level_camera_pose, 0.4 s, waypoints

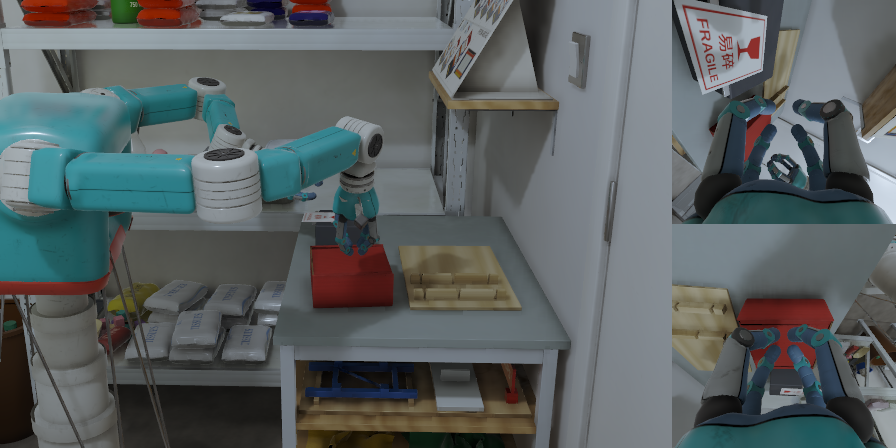R 35 478 1329, -1 97 24, -75 -17 64, 16, tips 0 -15 123, 14 0 123, 0 14 123, -14 0 123. L -49 454 1630, 89 43 -17, 37 -45 81, 30, tips 0 22 123, 21 0 123, 0 -21 123, -21 0 123. Base. Camera 608, 0 31 95, 100 0 0
R509620582499597524425483564016t500500500i500500500m500500500r500500500 L488613658589543483537455581030t500500500i500500500m500500500r500500500 B500500500

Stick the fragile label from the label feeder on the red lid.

Rt500499500 L486616660593536496527439574031r499500500 B499500500
